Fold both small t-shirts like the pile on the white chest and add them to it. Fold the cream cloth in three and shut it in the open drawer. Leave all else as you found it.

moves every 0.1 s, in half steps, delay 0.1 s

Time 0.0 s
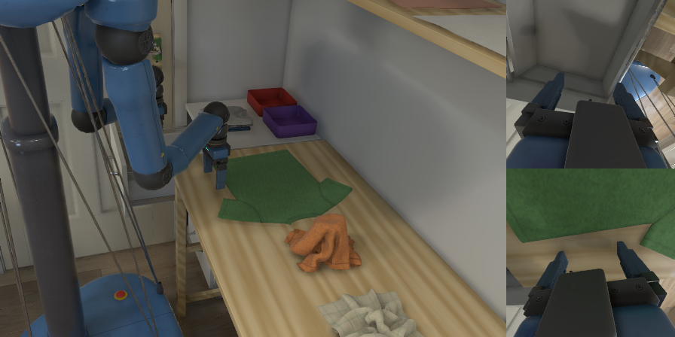C531 R483718582500600500543500410094e447668511 L424721655500600500543500410094e388669583

hold
R500496500 L500496500
R500486500e500486500 L500486500e500486500
R500472500e500470500 L500472500e500470500
R500462500e500460500 L500462500e500460500
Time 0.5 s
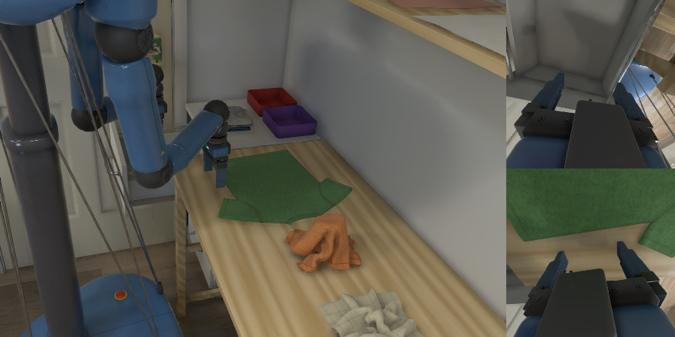C531 R483716582500600500543500410094e447667511 L424718655500600500543500410094e388668583

R498454499e500460500 L498454499e500460500
R498450499e500460500 L498450499e500460500
R500452500e500460500 L500452500e500460500
R500458500e500460500 L500458500e500460500
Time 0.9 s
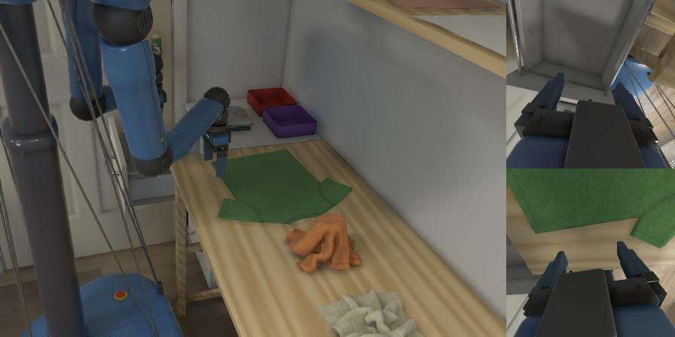C531 R483705582500600500543500410094e447658511 L423708655500600500543500410094e388659583

R500460500e500460500 L500460500e500460500
R500460500e500460500 L500460500e500460500
R500462500e500460500 L500462500e500460500
R500462500e500460500 L501462498e500460500
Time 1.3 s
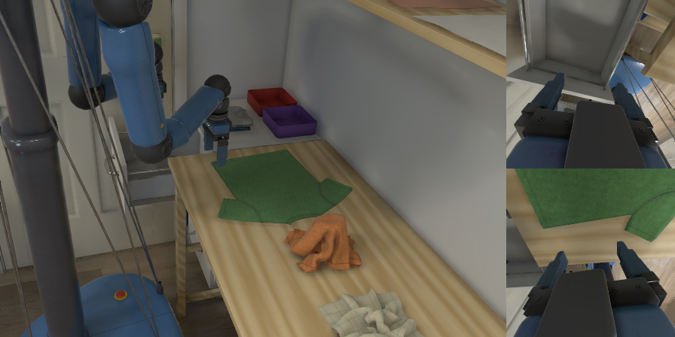C531 R483696582500600500543500410094e447649511 L424699655500600500543500410094e388650584

R500462500e500460500 L501460498e500460500
R500462500e500460500 L500462500e500460500
R500460500e500460500 L500462500e500460500
R500462500e500460500 L500462500e500460500
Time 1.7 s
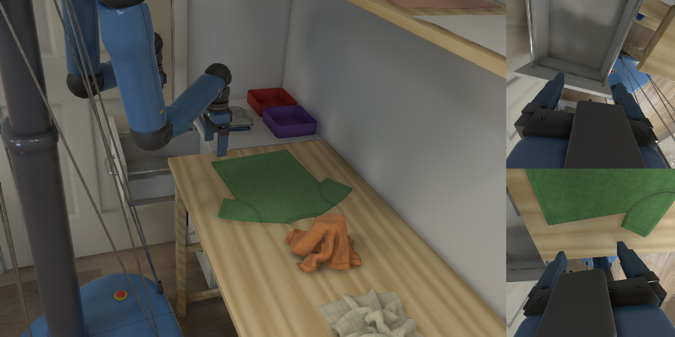C531 R483688582500600500543500410094e447640511 L424690654500600500543500410094e388641583

R500470500e499460497 L500468500e500460500
R499482497e499472497 L500482500e500470500
hold
R500498500
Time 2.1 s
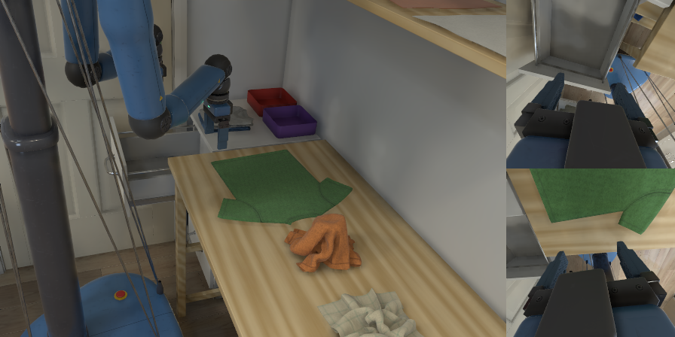C531 R483682582500600500543500410094e447632511 L424685655500600500543500410094e388633583

hold
hold
hold
R508490486501500498500
R517478468502500494500
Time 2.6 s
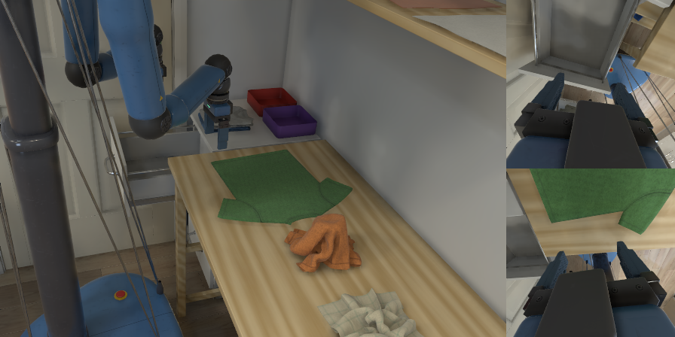C531 R483682582500600500543500410094e447632511 L424685655500600500543500410094e388633583

R523470451505500493500
R526462442505500491500
R530460437504500489500
R532460437504500489500
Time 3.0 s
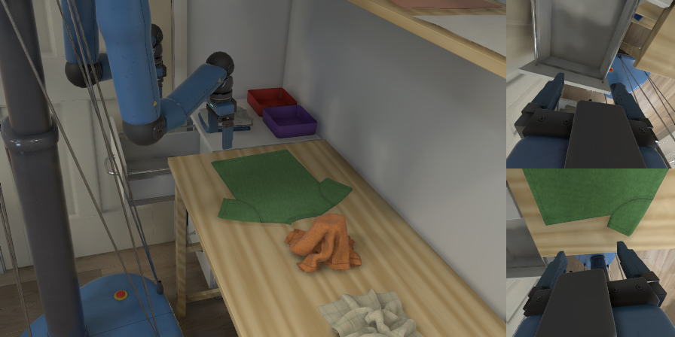C531 R488676572505600503543501410094e444633503 L424685655500600500543500410094e388633583

R532460439504500491500
R532460439504500491500
R530460439504500491500
R530460437504500489500
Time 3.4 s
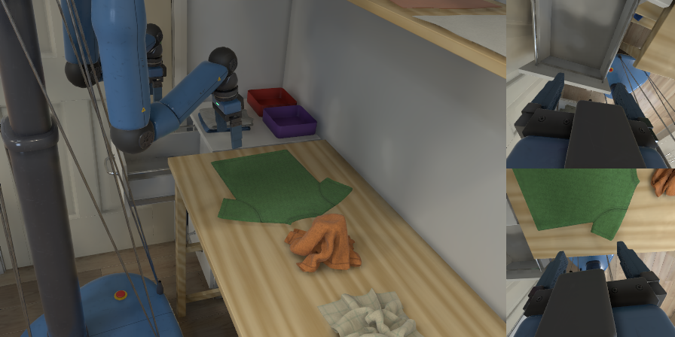C531 R495667558513599507543501410094e439633495 L424685655500600500543500410094e388633583

R532460437504500489500
R530460439504500491500
R530460439504500491500
R532460439502502488500
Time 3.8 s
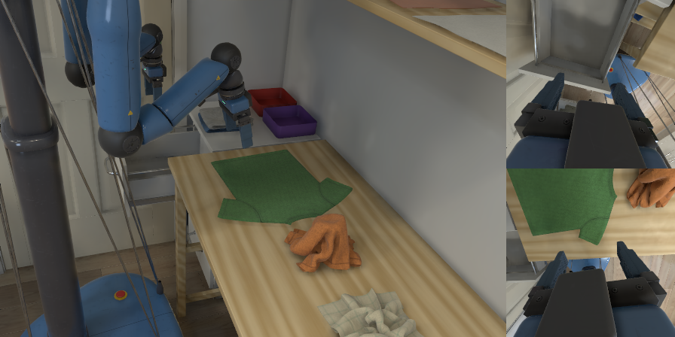C531 R502658544520597511544501410094e434633491 L424685654500600500543500410094e388633583

R532460439502502488500
R532460439504500491500
R532458439504500491500
R529460440504500491500
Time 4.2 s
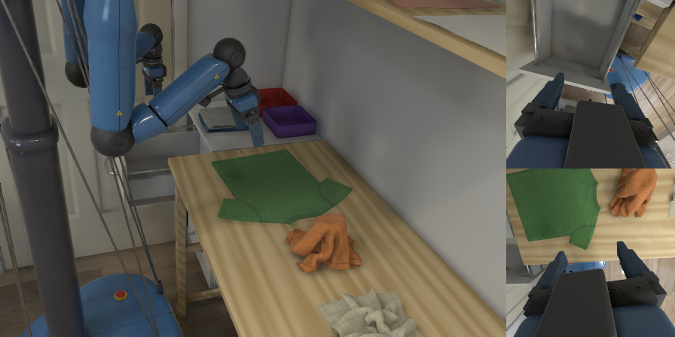C531 R509649530528595514543500410094e430633491 L424685655500600500543500410094e388633583

R522470453503500493500
R517480468502500494500
R508488484
hold
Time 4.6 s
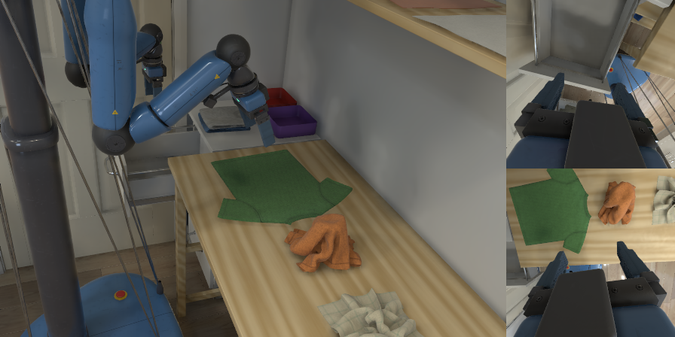C531 R514642520533593517544501410094e431633493 L424685654500600500543500410094e388633583

hold
hold
R506502513498494499500 L513492499500508500500
R513504527494484498494 L529486496503518499494
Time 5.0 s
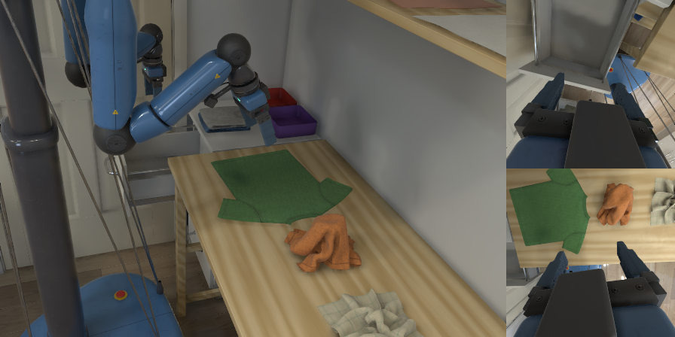C531 R514641519534593516544500410094e431633493 L424685655500600500543500410094e388633583

R521504540492476499500 L545480494504524500500
R525504548492470499491 L558476494505530498490
R525506552490468498500 L562474496505534498500
R525506552490468498492 L560474495503534499496
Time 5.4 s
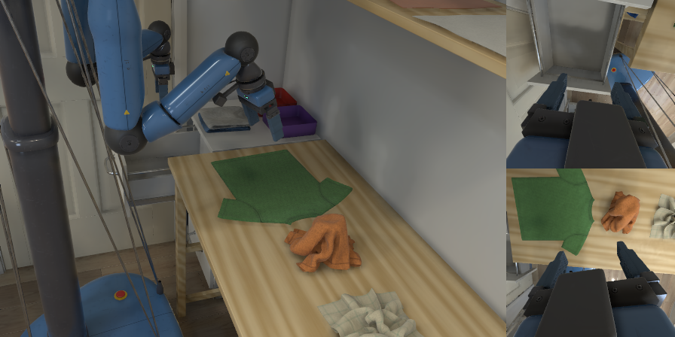C531 R518642527532593517558495419089e438633495 L433680653501600503526503404084e388633586

R525504552490468498500 L559474492503532497500
R525504552490468498497 L559474492505532498496
R523504552493468497500 L560472493505534498500
R524506550493468497496 L560472493503534497496
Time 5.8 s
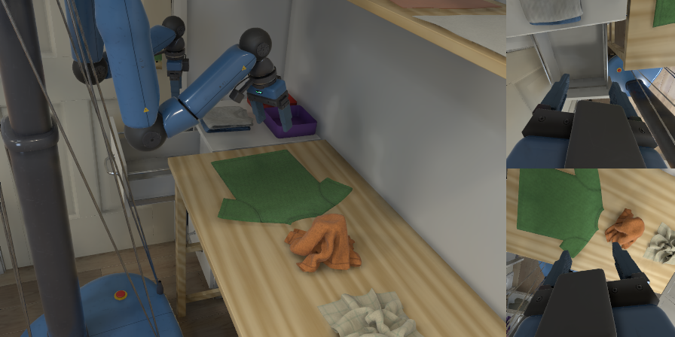C531 R524643539528595516577488437078e448633500 L447675652503600506501506400076e391633591

R526506550490468498500 L560474493503534497500
R525504552490468498496 L560474493505534498496
R525504552490468498500 L560474493504532500500
R524504550490468498497 L560474493503532499496
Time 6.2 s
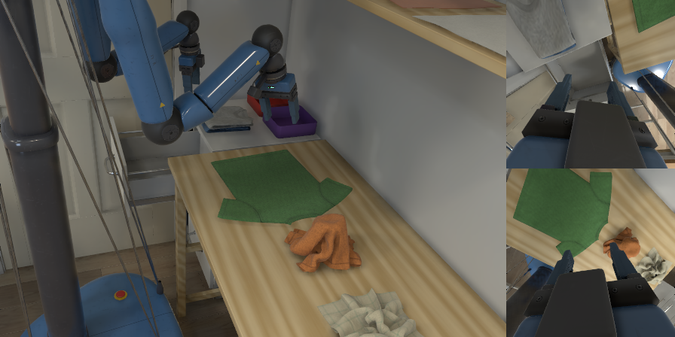C531 R530645551526595516590483459070e456631506 L460669650507599508474510404068e397633597

R524504550492468499500 L561472491503534497500
R525506552492468499496 L559472490505534498496
R525504552491468496500 L559474492505532498500
R524504550491468496496 L560474493503532497496
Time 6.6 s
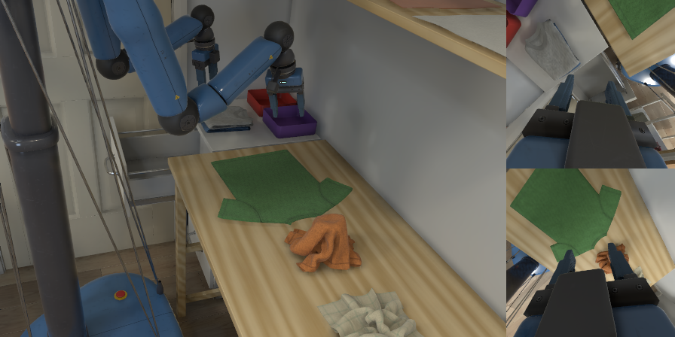C531 R535646562522596515597480484063e465628513 L474663648510599510451513414060e406632601

R524504550490470498500 L560472493503534497500
R526504550490470498497 L561474491505534498496
R526504550492468499500 L561474491505532498500
R526504550492468499496 L561472491505532498496
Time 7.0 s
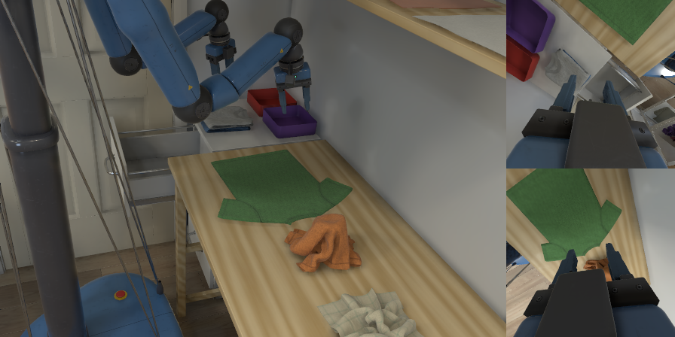C531 R541647574521597512597478510056e472623521 L488657646514599510431517430052e415630605

R526504550491468496500 L559472490505534498500
R522504549491468496500 L557474492503532497500
R517504539494476498500 L545480494503526499500
R512502524496484499500 L529486496503518499500
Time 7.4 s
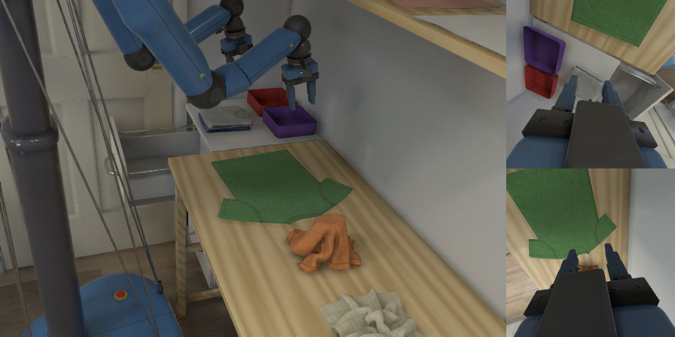C531 R547649585519598510591479535052e478617530 L501651644518598509416520450048e425626608

R506498513498492499500 L514492497
L503496499500502500497
R498498499 L498498499500500500497
hold
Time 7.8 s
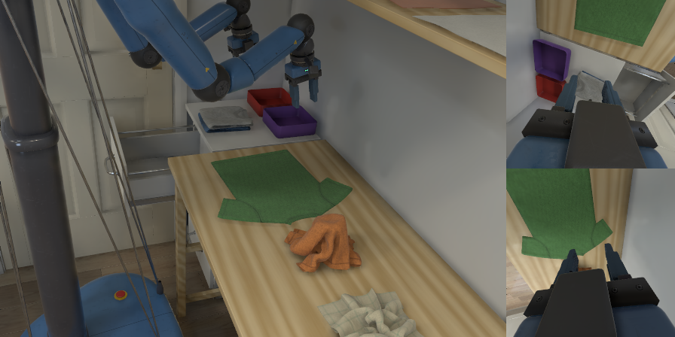C531 R549649588519598509588479542052e480615532 L505649644518598509412520458048e428625609

hold
hold
hold
R500502500 L500502500
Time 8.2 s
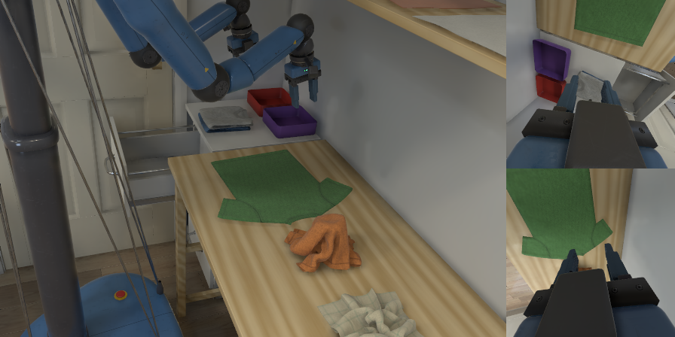C531 R549649588519598509588479542052e480615532 L505649644519598509412521458045e428625608

R500510500e500512500 L500510500e500512500
R498522499e500524500 L500522500e500524500
R500534500e500534500 L500532500e500534500
R500542500e500540500 L500542500e498540499
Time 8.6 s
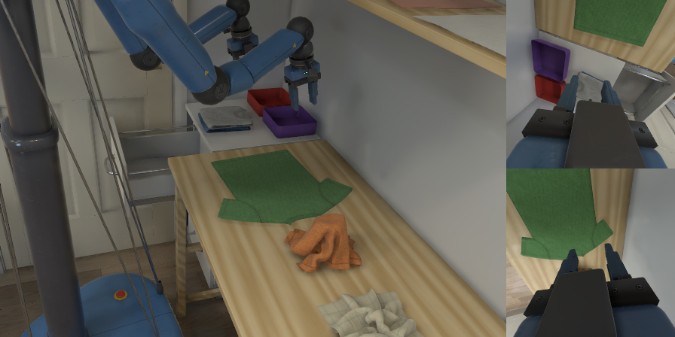C531 R548652588519598509588479542052e480617532 L505652644519598509412521458045e428627609

R500552500e498544499 L500552500e496544499
R500546500e498542499 L500546500e498542499
R500538500e500540500 L500538500e500540500
R500536500e500540500 L500536500e500540500
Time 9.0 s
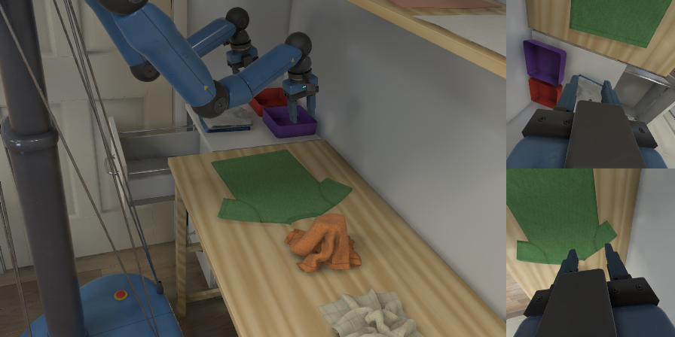C531 R549663588519598509588479542052e480627532 L505663644518598509412520458045e427637608

R500538500e500540500 L498538499e500540500
R500540500e500540500 L500540500e498540499
R500540500e500540500 L500540500e500540500
R498540499e500540500 L500540500e500540500
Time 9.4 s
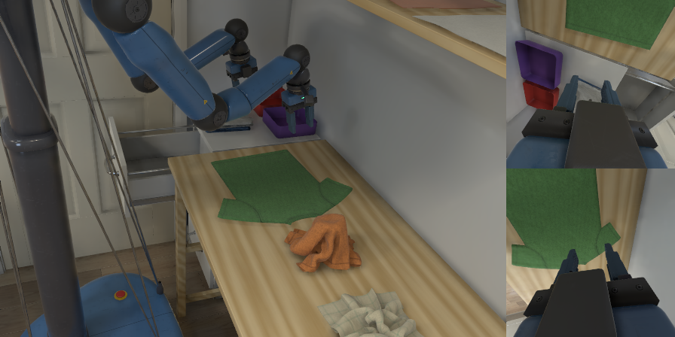C531 R549671588519598509588479542052e480635532 L505671644519598509412521458045e427645608

R498538499e500540500 L500538500e500540500
R500536500e500540500 L498536499e500540500
R500538500e500540500 L498536499e500540500
R500538500e500540500 L500540500e500540500
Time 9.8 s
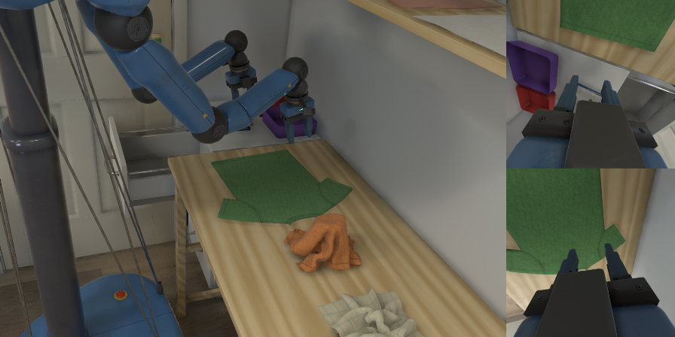C531 R549680588519598509588479542052e480645532 L505680644519598509412521458045e427655608

R500540500e500540500 L500540500e500540500
R500536500e500540500 L501536498e500540500
R500528500e502538501 L501528498e504538501
R500518500e502528501 L500518500e504528501
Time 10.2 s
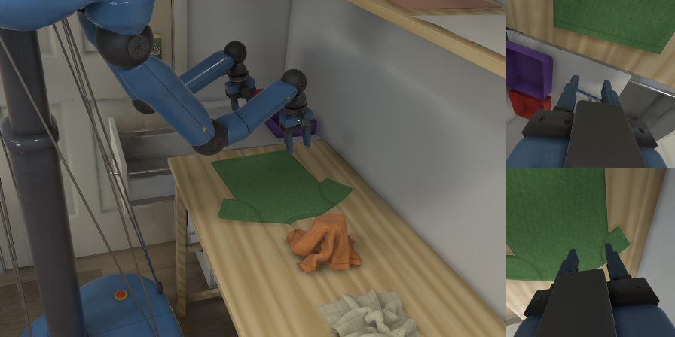C531 R549689588519598509588479542052e480654532 L505689644519598509412521458045e427664608

hold
R499500497
hold
R498502499
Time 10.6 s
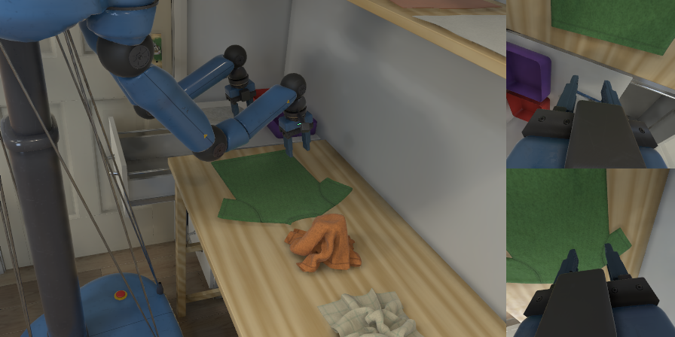C531 R549691588519598509588479542052e480657532 L505691644519598509412521458045e428667609

hold
B501499500
B504490500
B509476500
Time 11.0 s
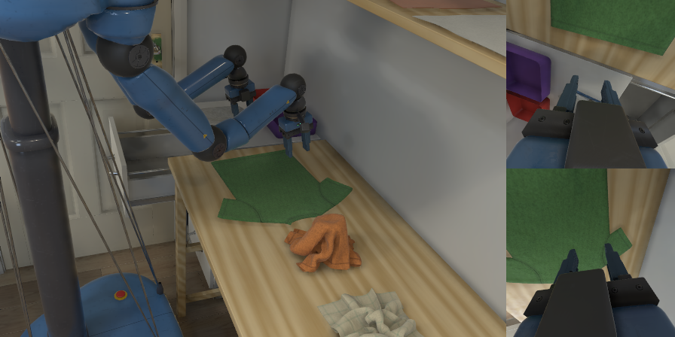C531 R549692588519598509588479542052e481657532 L505691644519598509412521458045e428667608

B514462500
B517456500
B516459500
B512470500
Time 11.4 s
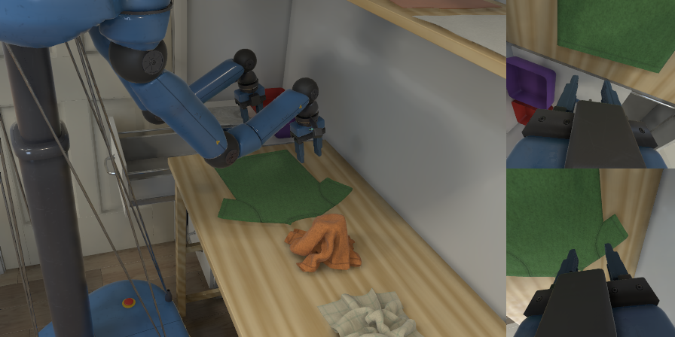C531 R560691578519598509588479542052e492657521 L516691633519598509412521458045e439667598

B506486500
B503498500
B506501500
B513498500
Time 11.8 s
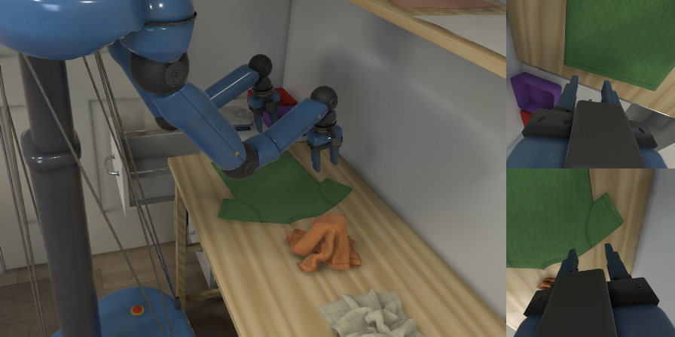C531 R568692571518598510588479542052e499657515 L525691626518598509412520458045e447667592

B520495500
B526492500
B529490500
B530490500
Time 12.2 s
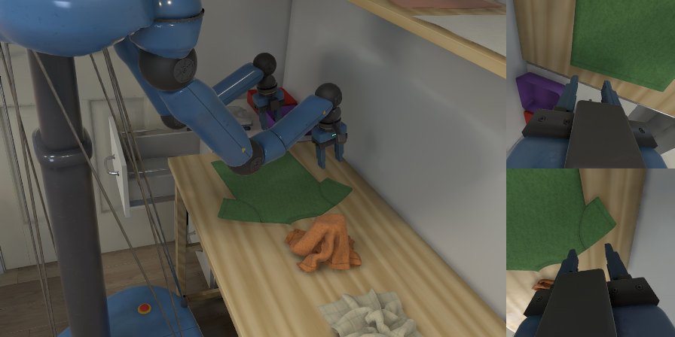C531 R575691573519598509588479542052e507657517 L531691629519598509412521458045e454667594

B529491500
B527492500
B524494500
B520495500
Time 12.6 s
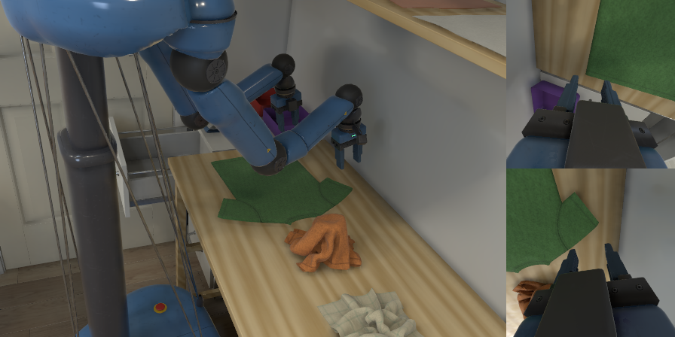C531 R589692576519598509588479542052e520657519 L545692631519598509412521458045e468667596

B515496500
B509497500
hold
hold
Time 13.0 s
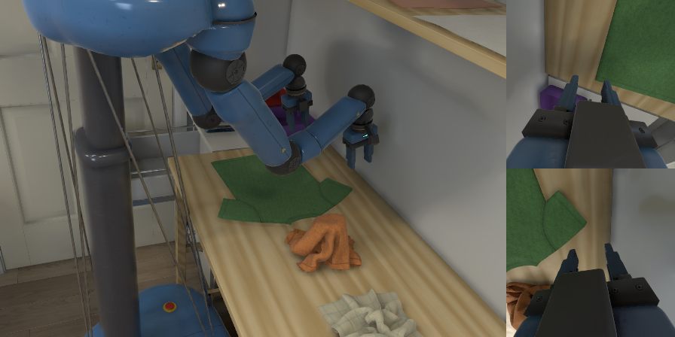C531 R597692577518598509588480542052e528657521 L553692632518598509412520458045e475667597

hold
hold
hold
hold
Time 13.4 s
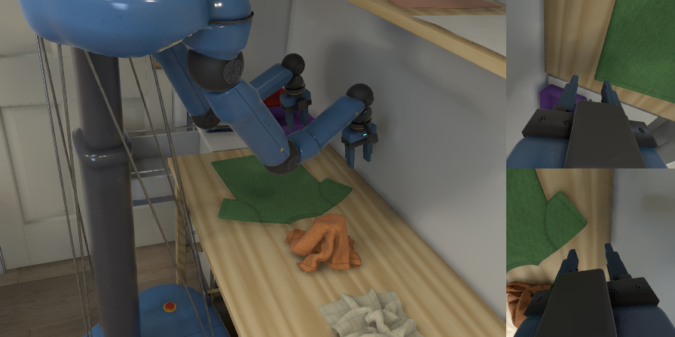C531 R595691577519598509588479542052e527657520 L552691632519598509412521458045e475667597

hold
hold
hold
R496512505499500504500 L494514504499500504500
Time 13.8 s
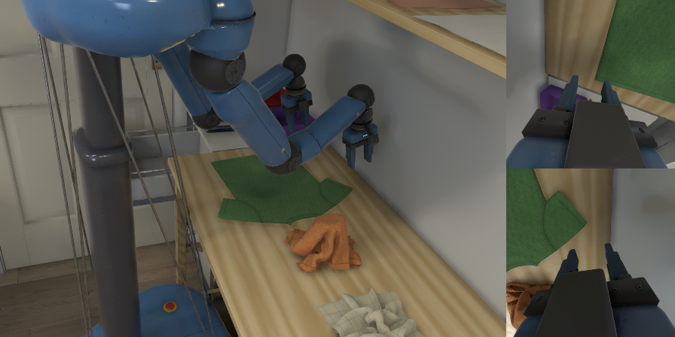C531 R596692577519598509588479542052e528657520 L553692632519598509412521458045e475667597

R495530513497500507500 L490530509497500507500
R493546519494502511500 L487544512493502512500
R491554522492502514500 L484554515492502514500
R491556524492500516500 L483558517492502514500
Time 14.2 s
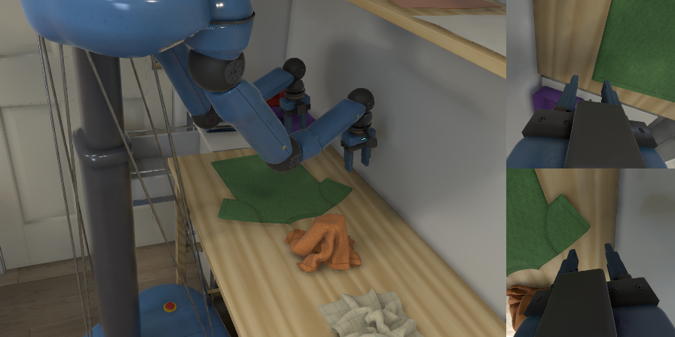C531 R595698579513599506590485542052e529655523 L551698634513599506410514458045e475667598

R490558522492502516500 L483560517492502514500
R491558518495502513500 L486560514495500513500
R493556512497500507500 L490556509496500509500
R496546505 L494544504
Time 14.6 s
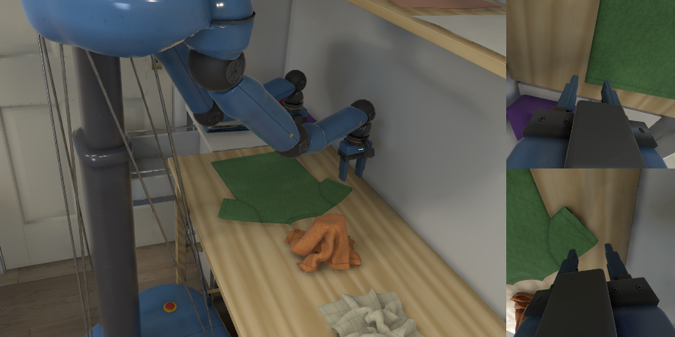C531 R593711584502600501591498542052e534648529 L547711638502600501409502458045e476666600

R497532501 L497532501
R500518500 L498520499
R500510500500500500500 L499510497
R500508500 L500508500
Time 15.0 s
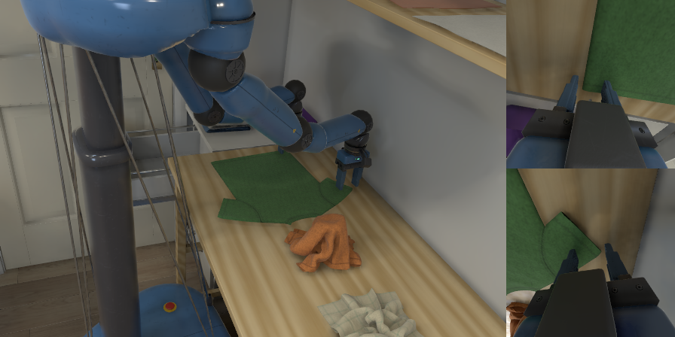C531 R592719585500600500591500542052e535646531 L546719638500600500409500458045e476666600

R500510500 L500510500
R500510500 L500508500
R500508500 L500508500
hold
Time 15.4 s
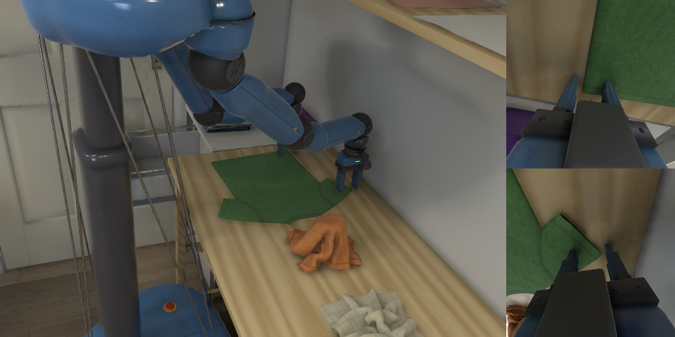C531 R592721585500600500591500542052e536644531 L546721638500600500409500458045e476666600

hold
hold
R500506500498500506492 L500504500498500506496
R500504500496500509486 L500504500496500509490
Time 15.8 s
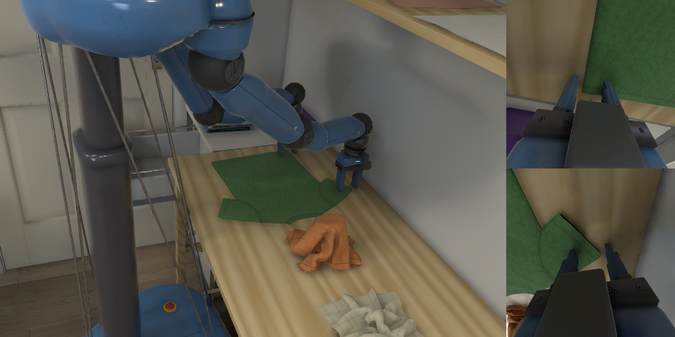C531 R592721585500600500591500542052e536644531 L546721638500600500409500458045e476666600

R496504499 L498504499495500507500
R495504496499500502480 L495502496499500502485
R491504495 L493502495500500500500
R491502495498500499490 L493502497500500500492
